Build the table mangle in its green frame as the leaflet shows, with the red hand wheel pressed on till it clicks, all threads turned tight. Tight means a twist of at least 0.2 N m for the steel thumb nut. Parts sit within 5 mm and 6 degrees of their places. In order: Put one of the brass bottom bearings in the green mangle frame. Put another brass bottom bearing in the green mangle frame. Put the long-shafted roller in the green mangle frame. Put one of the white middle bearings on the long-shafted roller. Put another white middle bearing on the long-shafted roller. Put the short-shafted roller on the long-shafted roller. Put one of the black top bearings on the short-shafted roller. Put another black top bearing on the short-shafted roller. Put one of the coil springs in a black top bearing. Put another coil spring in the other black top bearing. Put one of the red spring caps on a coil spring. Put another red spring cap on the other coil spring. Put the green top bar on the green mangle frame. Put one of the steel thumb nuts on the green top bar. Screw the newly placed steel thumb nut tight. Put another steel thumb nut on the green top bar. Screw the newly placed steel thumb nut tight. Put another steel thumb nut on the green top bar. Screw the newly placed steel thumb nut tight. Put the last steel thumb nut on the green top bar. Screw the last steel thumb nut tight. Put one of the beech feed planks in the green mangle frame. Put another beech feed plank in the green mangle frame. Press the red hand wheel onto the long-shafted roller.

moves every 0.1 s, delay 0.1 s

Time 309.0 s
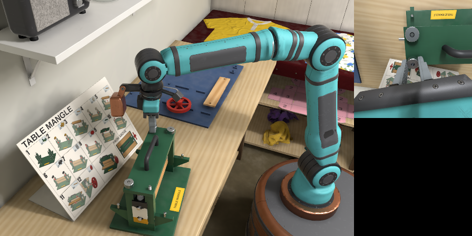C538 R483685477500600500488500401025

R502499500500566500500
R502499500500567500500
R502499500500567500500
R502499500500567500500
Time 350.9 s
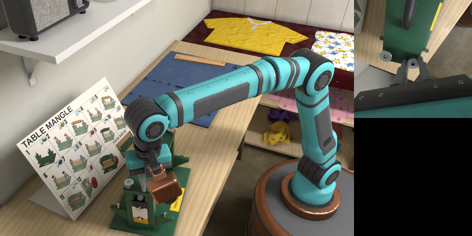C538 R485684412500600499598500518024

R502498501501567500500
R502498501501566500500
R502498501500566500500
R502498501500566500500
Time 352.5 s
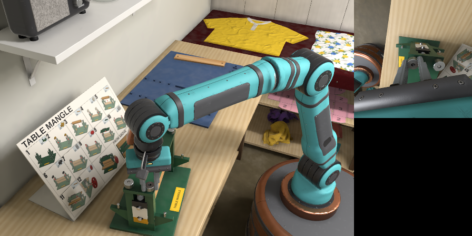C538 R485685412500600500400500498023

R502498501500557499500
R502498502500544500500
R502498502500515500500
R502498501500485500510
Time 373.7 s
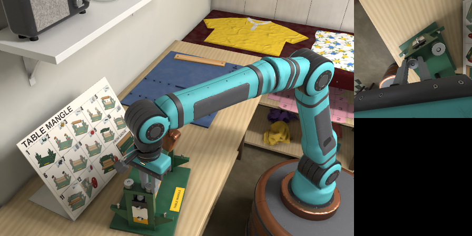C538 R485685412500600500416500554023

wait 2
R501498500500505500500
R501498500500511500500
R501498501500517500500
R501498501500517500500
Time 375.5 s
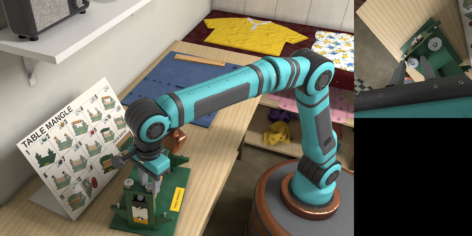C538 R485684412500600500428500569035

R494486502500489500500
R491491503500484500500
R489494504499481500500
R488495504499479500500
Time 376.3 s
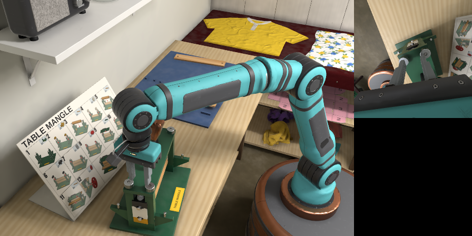C538 R478679414500600500406501534035

R489499504500479501500
R489500503500479500500
R489502503500480500500
R490505503500482500500
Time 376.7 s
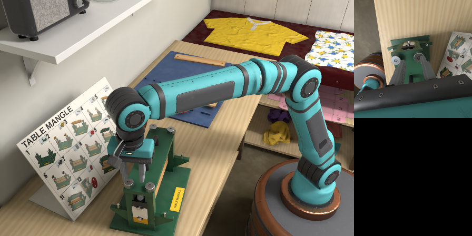C538 R473679415500600500400500509035

R492507503500485500500
R496510502500490500500
R499512501
R501511501
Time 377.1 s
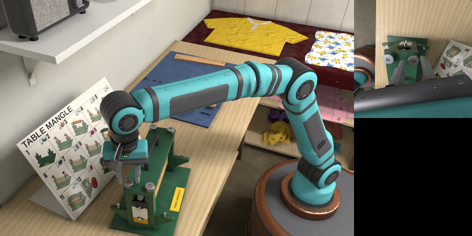C538 R470682416501600500400501491035

R501507501
hold
hold
hold
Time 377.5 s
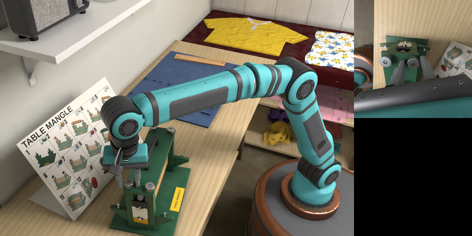C538 R470685416500600500400500491035

R501498500500500501477
hold
hold
hold
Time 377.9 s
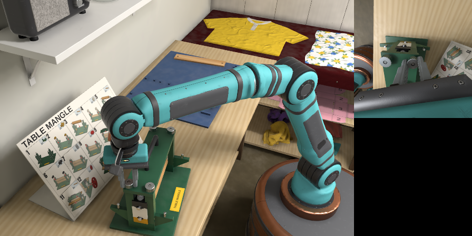C538 R470685416500600500400500491023

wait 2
R502498501499505500500
R502498501499510500500
R502498501499514500500
R502498501500515500500
R502498501500511500500
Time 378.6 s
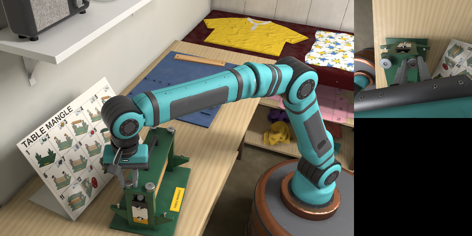C538 R470685415500600499400500499023

R502498501500507500500
hold
hold
R502498501500502500512
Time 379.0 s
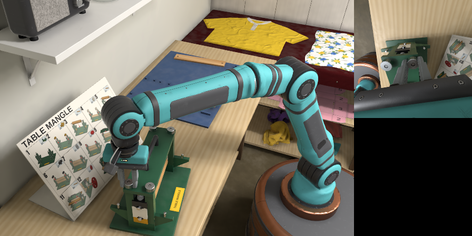C538 R470685415500600499400500508023

hold
hold
hold
R501497501
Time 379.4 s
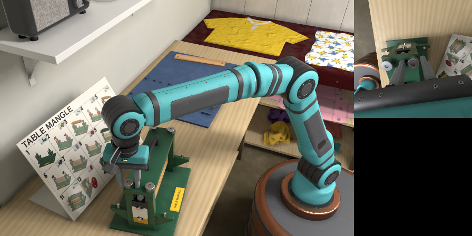C538 R470685416500600499400500509035

R501489501
R502479502
R504471507
R508470516
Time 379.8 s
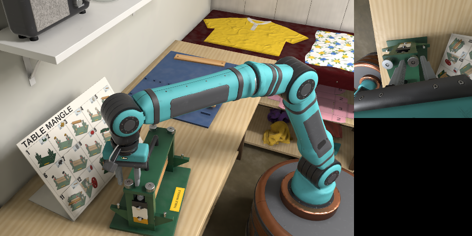C538 R470682416500600499400500509035

R515474532500501500500
R522481546500502500500
R527488556500502500500
R529493560500502500504
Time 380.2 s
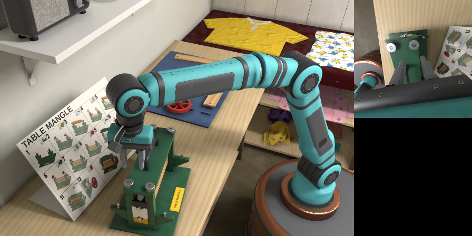C538 R475673427500600499401500511035

R529497562500502500500
R529500562500502500505
R529502562500503500500
R529503562500503501504
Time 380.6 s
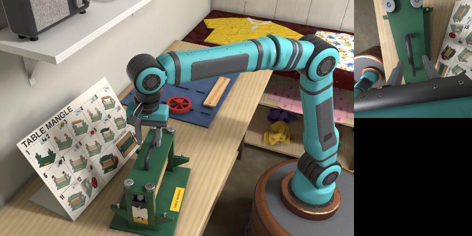C538 R484673447500600498401500513044

R529504562500503501500
R529505562500502501505
R529506561500502500500
R529507561500503500504
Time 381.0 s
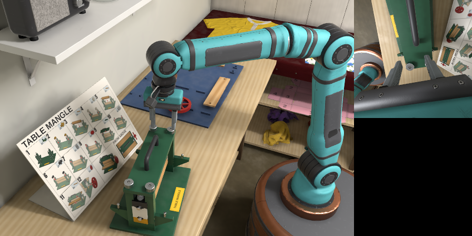C538 R495675471499600498401499517053

R529507561500503500500
R529508561500503500505
R529509561500503500500
R529510561500503500504
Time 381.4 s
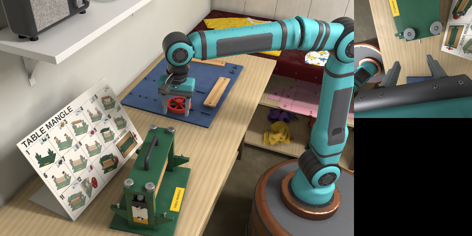C538 R504678490499600497402499520062

R529510561500503500500
R528510561500503500505
R528511561500503500500
R528512561500503500504
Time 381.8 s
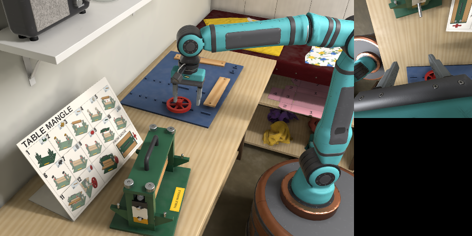C538 R513682512499600496403500523071

R528513561500503500500
R528514560500503500500
R528514560500503500500
R528514560501503500500
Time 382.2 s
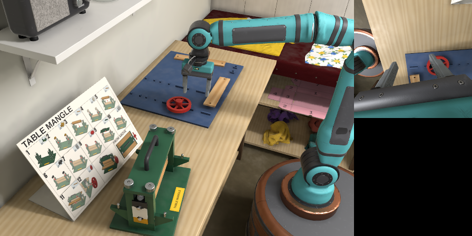C538 R523687534498600495404500527075

R528516560501503500500
R527517560500503500500
R527518559500503500500
R527518559500503500500
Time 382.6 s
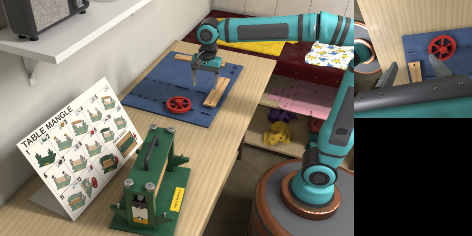C538 R533693555498600494405500530075

R527519559
R527521559501502500500
R526524558501502500500
R525526556500502500500
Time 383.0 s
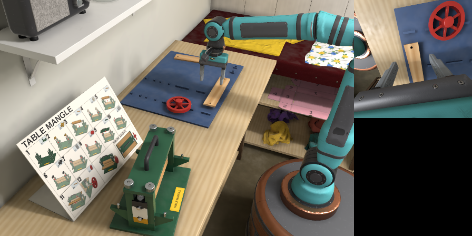C538 R542700576498600494406500533075

R523529552500502500500
R521531545
R515529532501502500500
R509524519
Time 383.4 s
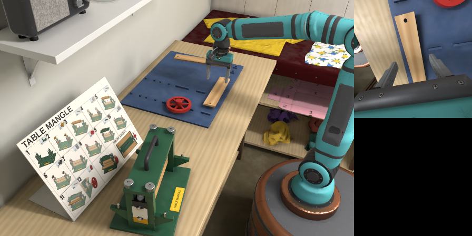C538 R550710595497600493406500535075

R503514508
R501506502
hold
hold
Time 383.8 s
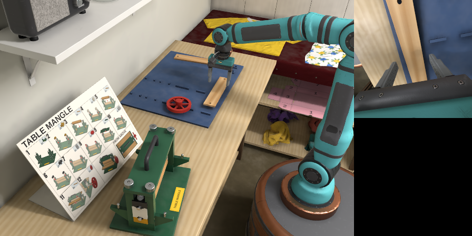C538 R553717600497600493407500537075

hold
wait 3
R500499498
hold
hold
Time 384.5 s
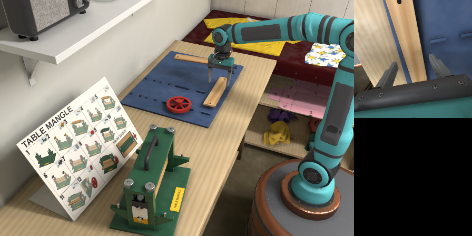C538 R553717600497600494407500537075

hold
R501506499500500499500
R501514499
R501522499
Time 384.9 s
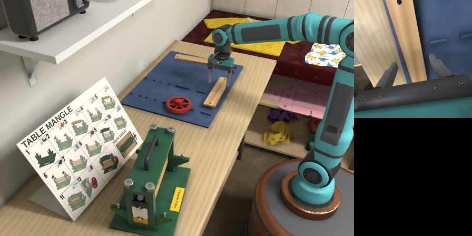C538 R552718599498600494407500537075

R501524500
R501521499
R500516500
R500508499
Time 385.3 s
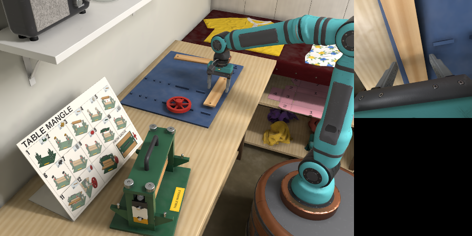C538 R552726599498600494407501537075

R501503499
hold
R501499499501500500466
hold
